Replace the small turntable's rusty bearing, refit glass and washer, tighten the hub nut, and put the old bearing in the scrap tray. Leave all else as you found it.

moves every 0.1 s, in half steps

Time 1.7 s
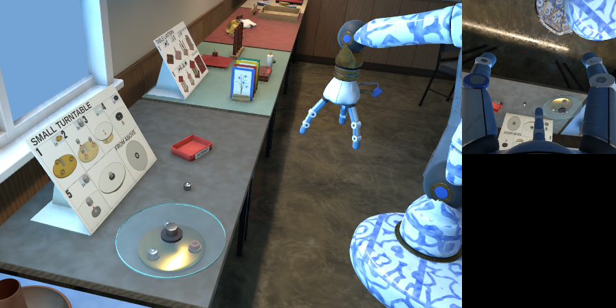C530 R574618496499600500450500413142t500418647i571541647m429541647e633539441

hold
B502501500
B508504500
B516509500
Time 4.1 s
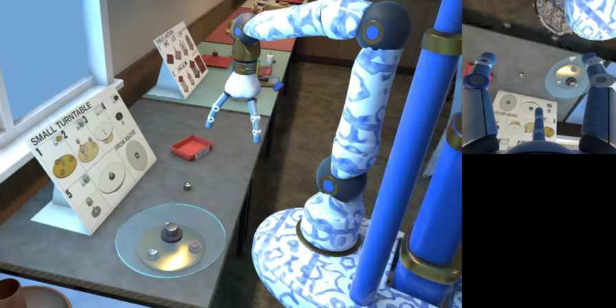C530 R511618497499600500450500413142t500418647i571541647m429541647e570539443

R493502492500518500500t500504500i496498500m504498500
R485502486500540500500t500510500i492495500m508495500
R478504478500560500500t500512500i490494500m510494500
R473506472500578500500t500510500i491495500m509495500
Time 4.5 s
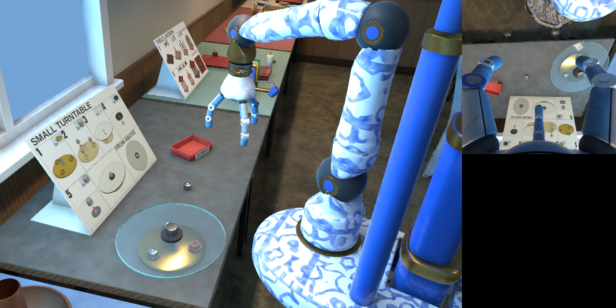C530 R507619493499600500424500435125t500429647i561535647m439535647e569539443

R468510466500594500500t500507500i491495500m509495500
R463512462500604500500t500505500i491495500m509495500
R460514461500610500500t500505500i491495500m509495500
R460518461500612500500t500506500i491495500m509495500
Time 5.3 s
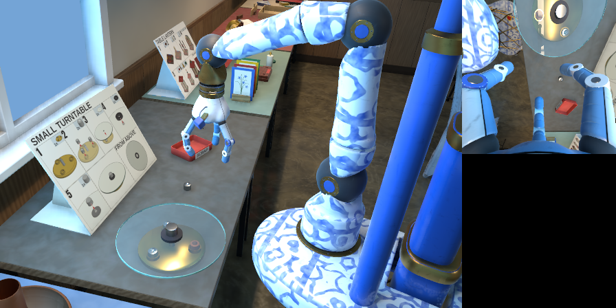C530 R491627477500600500438500578080t500447647i539523647m461523647e562539447

R460536461501612502500t500508500i490494500m510494500
R459540459501612502500t500508500i494497500m506497500
R461544458501612502500t500511500i495497500m505497500
R462546460501610502500t500512499i496498499m504498499
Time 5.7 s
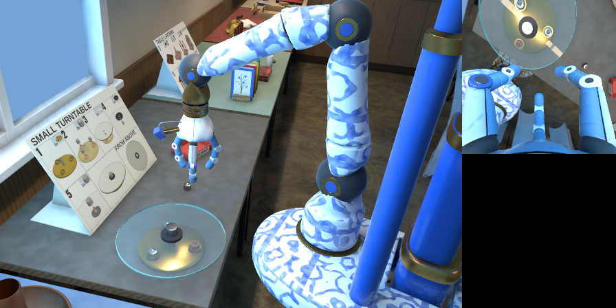C530 R483635469501600501505499600062t500456647i532518647m468519647e555540451

R462550460499612503500t500503499i494497498m506497498
R460552461499612503500t500514496i480488492m520488492
R460556461501610502500t500504500i500500501m500499500
R463558462501604502500t500503501i505503502
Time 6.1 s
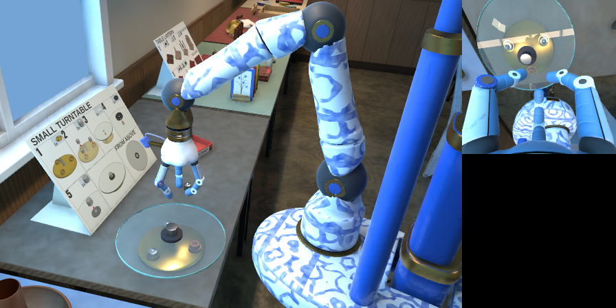C530 R473648460501600500583499556039t500468645i522513645m478512644e544543455

R472546470501582502500
R480534479501562502500i504502501
R483528484501548502500
R486526485500542500500e473508460
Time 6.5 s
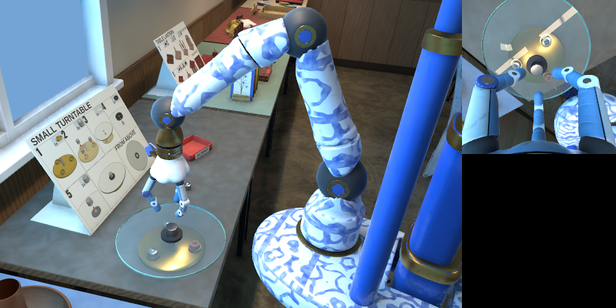C530 R469656455501600500599499514049t500467647i528516647m472516646e535546455

R487522487500538500500e475506428
R491510489501524502500e485504441
R496502498501510502500e496502474
hold
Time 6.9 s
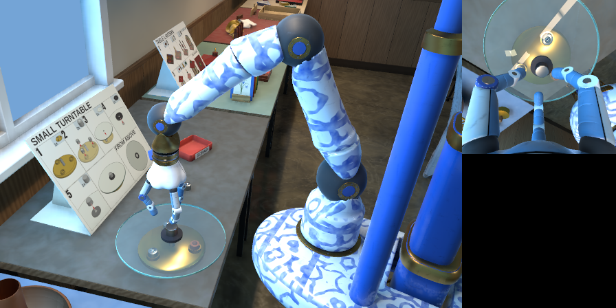C530 R467658454500600500600500499050t500467647i528516647m472516646e532547445

hold
hold
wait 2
R507522500t500505500i496498500m504498500
R512544500
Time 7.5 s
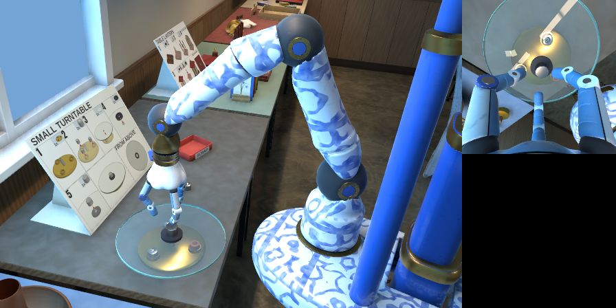C530 R468660453500600500600500499048t500468647i528516647m472516646e531547444

R510548501e478510487
R507540500t500506498i491495497m508496498e479510480
R504534500t500501500i499499500m501500500e481512481
R503530501e481512484
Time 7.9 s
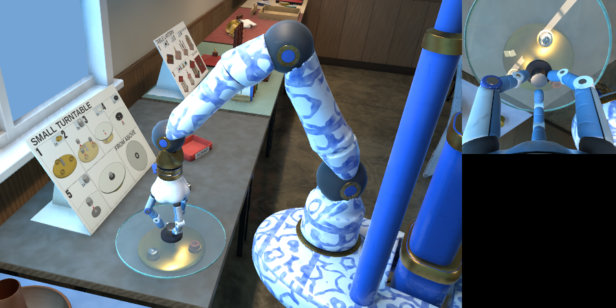C530 R469669453500600500600500499034t500474646i521512645m478512645e526550441

R500518500t500498501i503502501e489506490
Re495502496
Rt500499500
hold
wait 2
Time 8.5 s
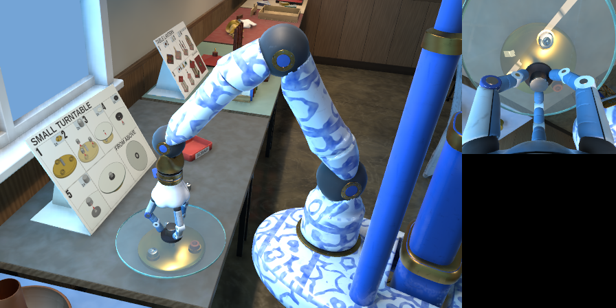C530 R469671453500600500600500499039t500472646i524514646m476514646e525551440

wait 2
Rt500505500i496498500m503498500
R500500500500498500500
Rt500505500i496498500m503498500
Rt500505500i496497500m503498500
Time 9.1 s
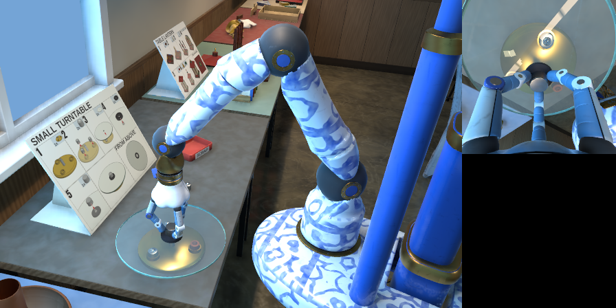C530 R469671453500600500600500500031t500477647i520512646m479512646e525551440

Rt500505500i496497500m503498500
R500500500500498500500t500499500i499499500m503498501e500500493
R500500500500486500500t500504498i495497498m504498499e501502490
R500500500500472500500t500511495i487492493m512493494
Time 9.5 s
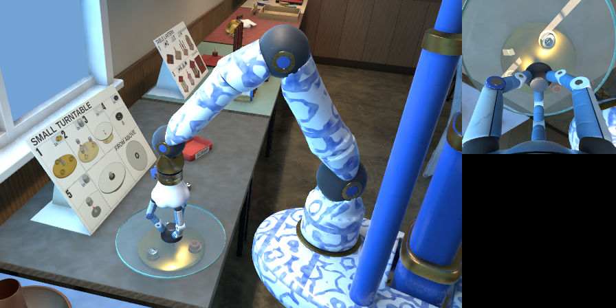C530 R469671453500600500600500507028t500478647i519511647m480511647e525551439

R500500500500466500500t500517493i481489490m518490490
R500500500500466500500t500513494i486490492m515493492
R500498500500468500500t500514494i486488491m518494491
R502498499498468501500t500515493i485485490m521494490
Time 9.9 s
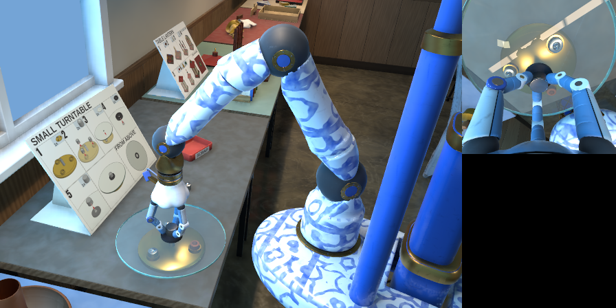C530 R469671454500600500595500531026t500480646i515514646m479507646e525551440

R502498499498466501500t500517492i484483489m524494488
R502500499500466500500i485481488m524495488
R503500501500466500500i485480488m524497488
R503498501499466498500i486479488m525498488
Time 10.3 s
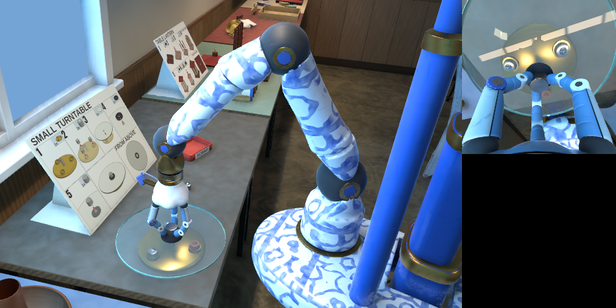C530 R469671453499600500585501553025t500480646i515514646m479506646e525551442

R503498501499466498500
R501500502500466500500i486478488m525499488
R501500502500462500500
R501498502500462500500
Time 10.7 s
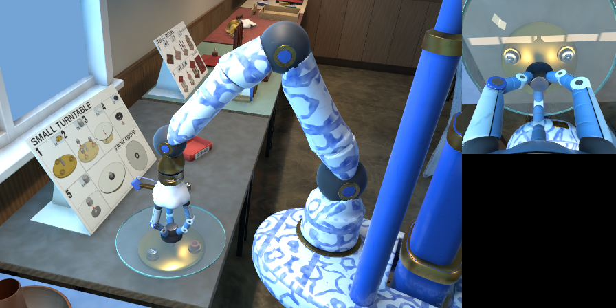C530 R469671453499600500571501571025t500480646i518512646m482509645e525550444

R499500503500474500500m522496489
Rm519494490
hold
hold
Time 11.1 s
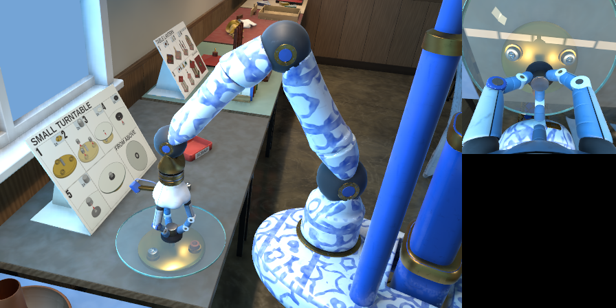C530 R470671453499600500562501579025t500480646i520510646m484511645e526550444

R498500504502452499500t500514493i482485489m516495492
R498500504500404500500t500513494i483486490m514496493
R498500504499384498500t500512495i484486491m513496494
R497500502499380498500i485487491
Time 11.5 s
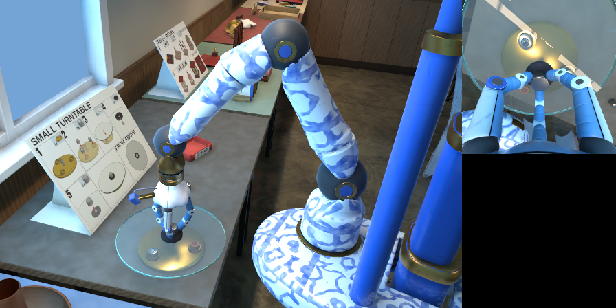C530 R470671453500600500500500600026t500480646i520510646m484511645e526550448

R497500502500380500500t500511496i486487492m512497495
R497500502498380501500
R496500500498382501500m512497495
R497500499500382500500i487488493m511497495
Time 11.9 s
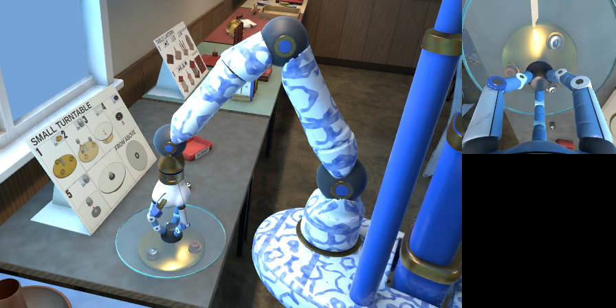C530 R470671454500600500423500563026t500479646i520510646m483511646e526550453

R497500499500380500500
R497500499499380498500t500510496
R498500497499380498500
R498500497498380501500
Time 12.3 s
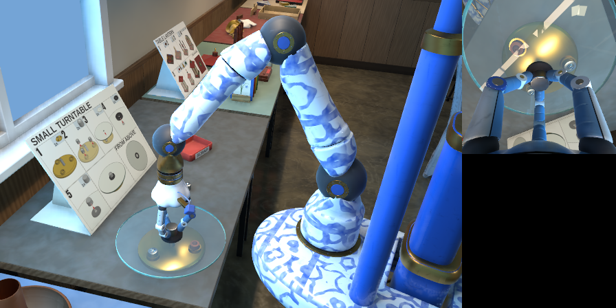C530 R469671454500600500400500491026t500479646i520510646m483511646e526551459

R499500498498382501500
R501500497500380500500
R501500497500382500500
R501500497500380500500e502510541
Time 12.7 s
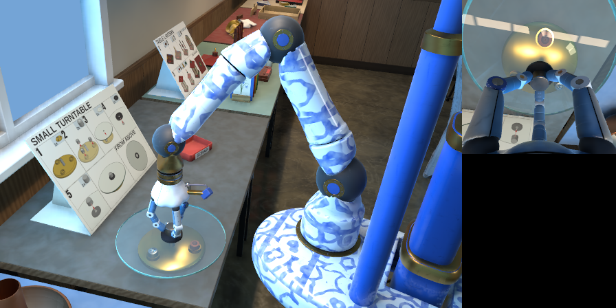C530 R469671454500600500452500412026t500479646i520510647m483511646e527552465

R502500499500382500500i486489493m510497496
R502500499499380498500
R502500499497380499500
R502498499497380499500
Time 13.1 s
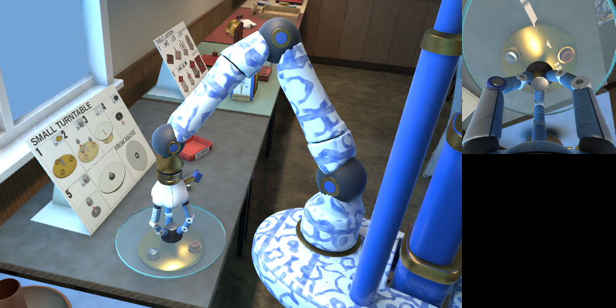C530 R469671453500600500527500404026t500480646i520511647m483511646e527555474

R503498501500380500500
R503500501500382500500
R501500502498382501500
R501498502498380501500t501510496i486488492
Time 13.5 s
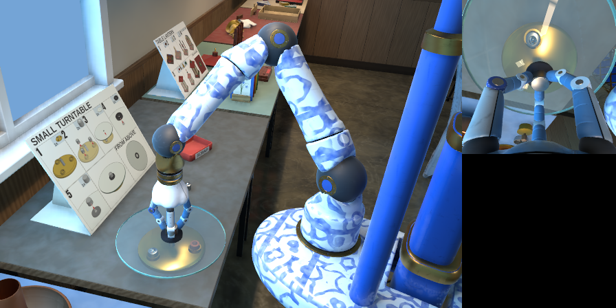C530 R469671453500600500595500470026t500480646i520511647m483511646e527560483

R501498502500380500500
R499500503500390500500
R499498503500430500500
R499498503500474500500
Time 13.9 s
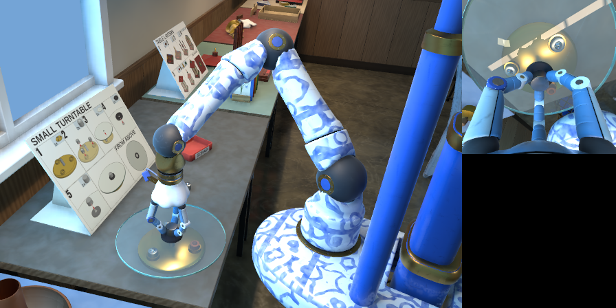C530 R469671453500600500595500532026t500480646i519511647m482511646e527565490

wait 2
Rt501507497i490491495m508498497
Rt500502499i496497498m503499499
R499500503500502500500t500499500i501500500m499500500
Rt500499500i501500500m499501500
Rt500498500i502500500m499501500
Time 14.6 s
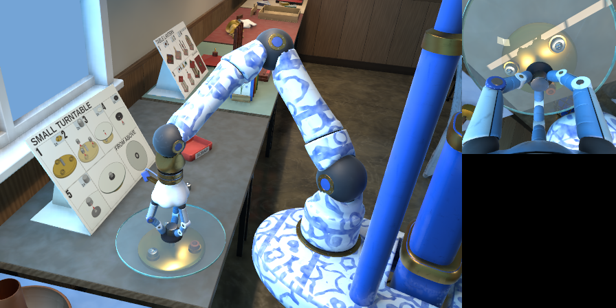C530 R469671453500600500594500534030t500478647i520512647m480511647e527565491

R498500501500510500500t500498500i502501500m499501500
R500500500500550500500t500496500i503502500m498502500
R500500500500594500500t500497500i502501500m498502499
R500500500500614500500
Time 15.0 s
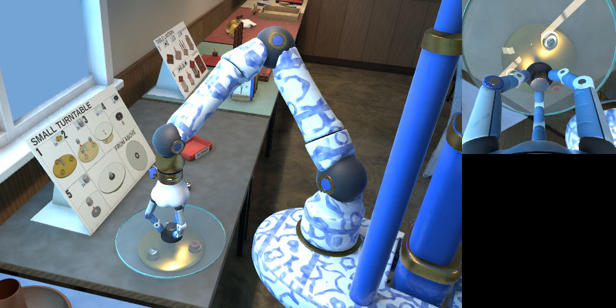C530 R469671454500600500600500509035t500475647i523513647m479513647e527562487

R500498500500618500500t500499500m499500500
R502498499502618499500
R500500500502618499500m499500501
R500500500500618500500
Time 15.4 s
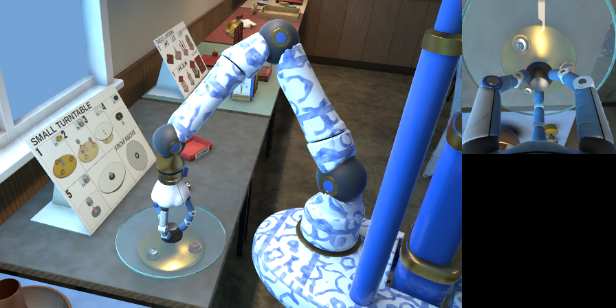C530 R469671454500600500562500422037t500474647i523513647m477514647e527557477

R500498500500620500500
R500498500500620500500
R500500500502618499500
R501500502502618499500
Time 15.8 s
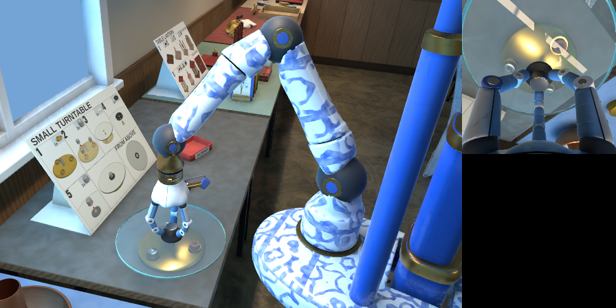C530 R469671454500600500478500402038t500474647i523513647m477514647e527553469

R500500500500618500500
R500500500500616500500e499494475
R500500500500618500500
R500498500502618499500
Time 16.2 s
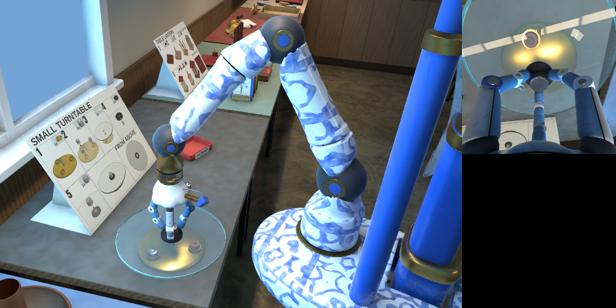C530 R469671454500600500411500454038t500474647i523513647m477514647e527552462

R502498499502620499500
R500500500500620500500
R501500502501618502500
R501500502501618502500
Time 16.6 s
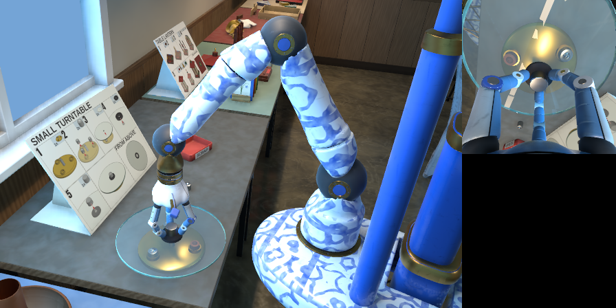C530 R469671454500600500408500540038t500474647i523513647m477514647e526551456

R500500500500618500500
R500500500500618500500
R500500500502618499500
R502498499502618499500
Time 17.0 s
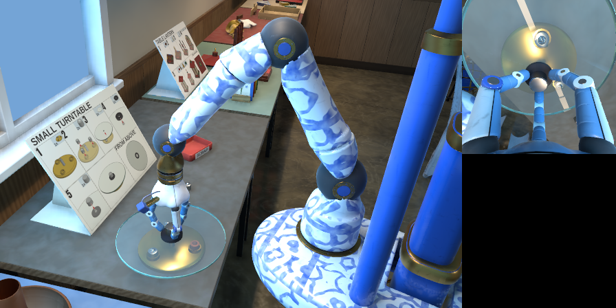C530 R469671454500600500472500596038t500474647i523513647m477514647e526550450

R500500500500620500500
R500500500501618502500
R500500500502618499500
R500498500502620499500
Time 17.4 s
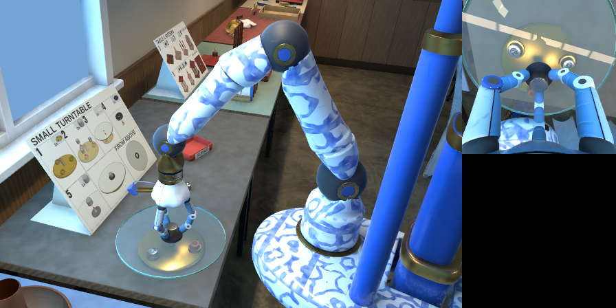C530 R469671454500600500547500588038t500474647i523513647m477514647e525550444

R500500500503618501500e499500479
R503500501503618501500
R500500500500610500500
R500500500500568500500
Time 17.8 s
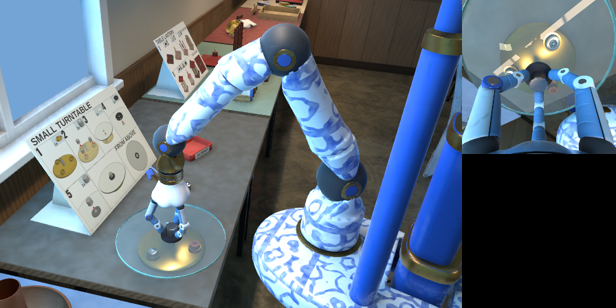C530 R469671454500600500599500511038t500474647i523513647m477514647e525551440

R500500500500526500500
hold
hold
Rt500505500i495497500m505497500
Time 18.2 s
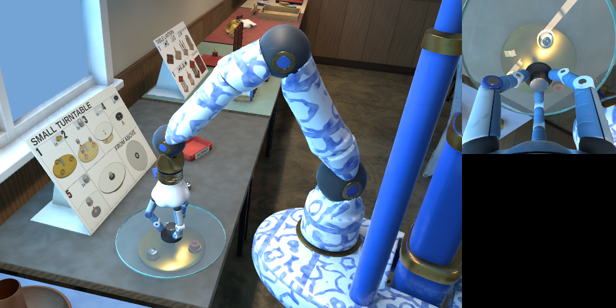C530 R469671453500600500600500499037t500474647i523513647m477514647e525551439

hold
Rt500505500i495497500m505497500
Rt500500499i495497500
Rt500503499i496498498m504497498
R500500500500490500500t500508497i491495495m510494495
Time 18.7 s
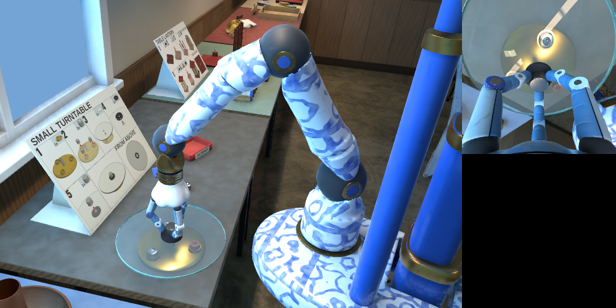C530 R469671454500600500600500499029t500477646i519511648m480511647e525551439

R500500500500450500500t500511496i488493493m513492493
R500498500500408500500
R500498500500386500500i488492494m513493494
R500498500498380501500t500511495i487492493m515493493
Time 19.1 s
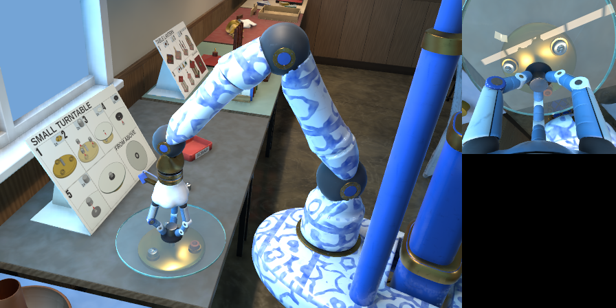C530 R469671454500600500590500544027t500478646i518511646m481510647e525551442

R500498500497380499500
R501498502499382498500
R503498501500380500500
R502498499498382501500
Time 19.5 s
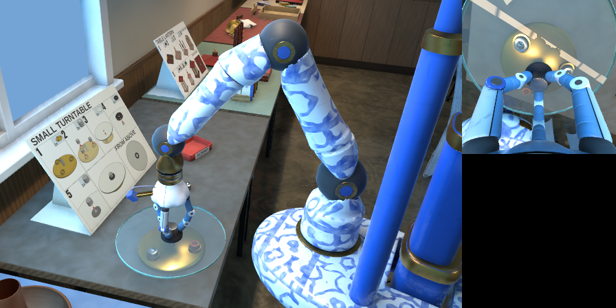C530 R469671453500600500512499599026t500479646i518510646m481510647e526550448

R501498502497382499500
R501500502499382498500
R501500502500380500500
R503498501498380501500
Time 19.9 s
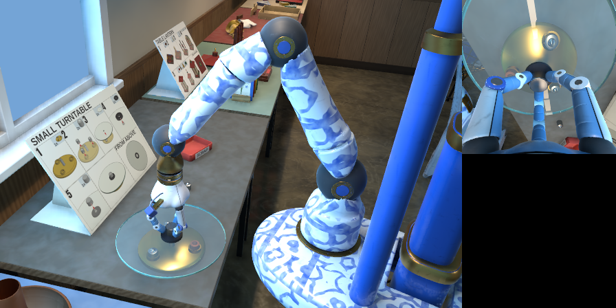C530 R469671453500600501431500572026t500478646i518510646m481510646e526550453

R501498502497380499500
R501500502499382498500
R501500502500382500500
R501498502500382500500i487491494
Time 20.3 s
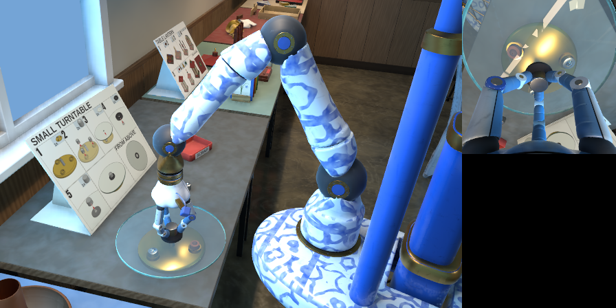C530 R469671453500600500400500492026t500479646i518510646m482511646e527551459

R501498502499382498500
R501500502499380498500e500508539
R501500502499382498500
R501500502500382500500
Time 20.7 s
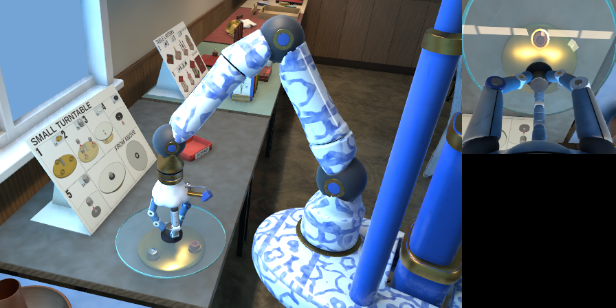C530 R469671454500600500443500418026t500479646i519510647m482511646e527552466

R500500500498380501500
R500500500500382500500
R501500502500382500500
R501500502500382500500
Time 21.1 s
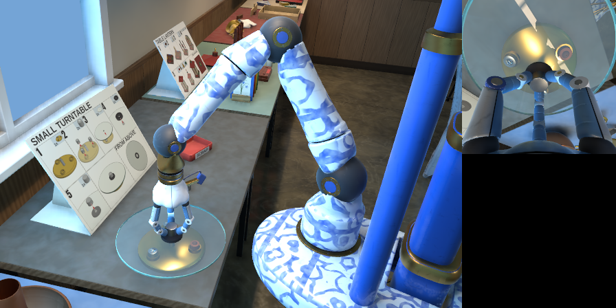C530 R469671454500600500527500404026t500479646i519510647m482511646e527555474

R501500502500380500500
R500500500500382500500
R500500500500382500500
R500500500500380500500
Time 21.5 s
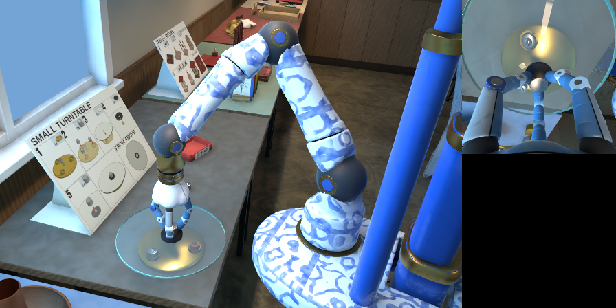C530 R470671454500600500592500460026t500479646i518510647m481511646e527559482

R500500500500382500500
R500500500500390500500e498534548
R500500500500430500500
hold
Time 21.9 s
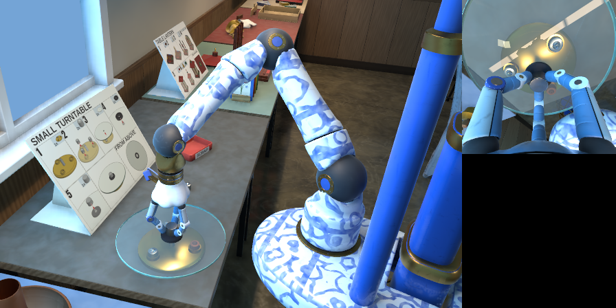C530 R470671454500600500596500529026t500479646i518510646m482511646e527565491

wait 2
Rt500505498i493496497m507496497
Rt500501500i499500500m501500500
Rt500499500i501500500m499500500
Rt500499500i501501500m499501500
Rt500498500i502501500m498501500
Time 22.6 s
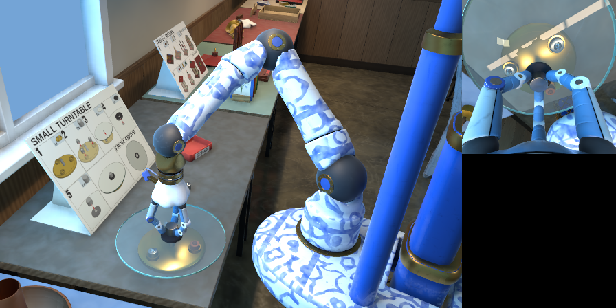C530 R470671454500600500594500533030t500477646i520511647m480512647e527565491

R500500500500508500500t500497500i502501500m498501500
R500500500500550500500i503501500m498501500
R500498500500594500500i503502500m498501500
R500498500500614500500
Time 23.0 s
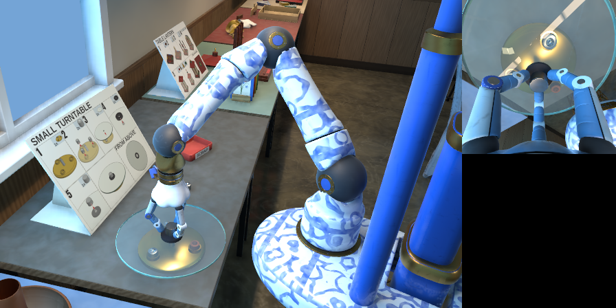C530 R470671454500600500600500498036t500474647i523512647m478513647e527562487

R500500500500618500500t500499500
R500500500500618500500
R500498500500618500500
R500498500502620499500
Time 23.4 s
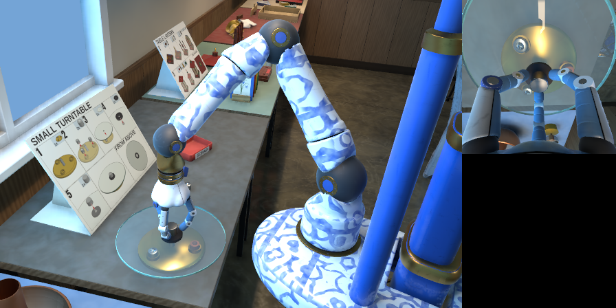C530 R470671454500600500562500422038t500473647i524513647m477513647e527557478

R500498500502620499500
R500498500500618500500
R500500500500618500500
R500500500502618499500
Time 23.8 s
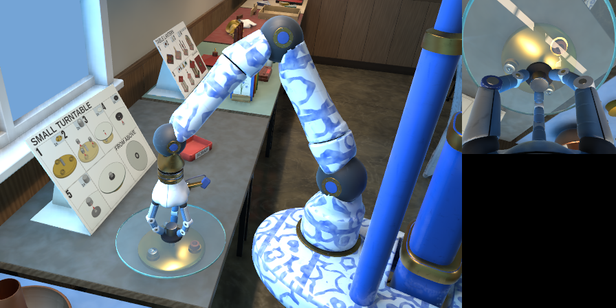C530 R470671454500600500478500402038t500473647i524514647m477513647e527553469

R500500500502618499500
R500498500500618500500
R501498502500618500500
R500500500502618499500
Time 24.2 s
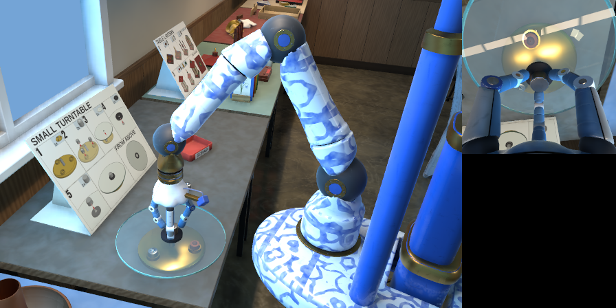C530 R469671454500600500411500455038t500473647i524514647m477513647e527551462

R500500500502618499500
R500500500501618502500
R500498500501618502500
R500498500500618500500
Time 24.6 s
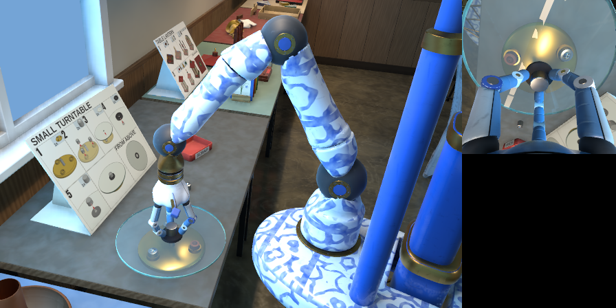C530 R469671454500600500408500540038t500473647i524514647m477513647e526550455

R500500500500618500500
R500500500502620499500
R502500499502620499500
R500500500500618500500e500500481
